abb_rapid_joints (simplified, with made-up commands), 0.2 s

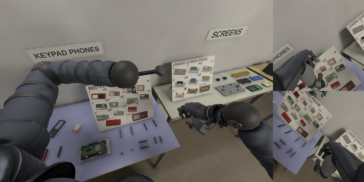R joints 36 41 -35 135 52 -91 22, 421 -119 174, 0 0 -100, 76 65 0, 5, tips 17 33 107, 18 61 107, 7 43 74, -10 40 66, -22 39 60. L joints 85 39 -74 134 44 -115 102, 480 142 283, 25 0 -97, -89 -39 -23, 28, tips 16 -17 107, 16 -77 108, 6 -44 74, -10 -40 66, -22 -39 59. Torso joints 698. Base. Head 17 45. Camera 129 23 613, 67 20 -71, 28 -96 0
T_ROB_R: MoveAbsJ [36.0,40.6,-34.8,134.8,51.8,-90.6,22.4], v10, fine, tool0;
T_ROB_R: g_MoveTo 4.5;
T_ROB_R: Set_thumb [17.5,32.8,106.6];
T_ROB_R: Set_index [18.0,61.4,107.5];
T_ROB_R: Set_middle [6.6,43.3,74.3];
T_ROB_R: Set_ring [-10.3,39.9,65.9];
T_ROB_R: Set_little [-21.5,38.7,59.5];
T_ROB_L: MoveAbsJ [84.8,39.1,-73.9,133.8,44.2,-115.0,102.4], v10, fine, tool0;
T_ROB_L: g_MoveTo 27.8;
T_ROB_L: Set_thumb [16.0,-17.3,106.8];
T_ROB_L: Set_index [16.1,-76.7,107.8];
T_ROB_L: Set_middle [6.3,-43.6,74.1];
T_ROB_L: Set_ring [-10.0,-40.2,65.6];
T_ROB_L: Set_little [-21.7,-39.4,59.4];
Set_torso [698.5];
Set_base [0.0,0.0,0.0];
Set_head [16.5,45.4];

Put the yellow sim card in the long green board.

T_ROB_R: Set_thumb [17.4,32.9,106.6];
T_ROB_R: Set_index [18.0,61.4,107.2];
T_ROB_R: Set_middle [6.6,43.4,74.5];
T_ROB_R: Set_ring [-10.4,40.1,66.0];
T_ROB_R: Set_little [-21.2,38.6,59.5];
T_ROB_L: g_MoveTo 28.0;
T_ROB_L: Set_thumb [16.5,-16.9,106.7];
T_ROB_L: Set_index [15.9,-76.4,107.9];
T_ROB_L: Set_middle [6.3,-43.7,74.2];
T_ROB_L: Set_ring [-10.0,-40.2,65.8];
T_ROB_L: Set_little [-21.5,-39.4,59.5];
Set_base [0.0,0.0,6.9];
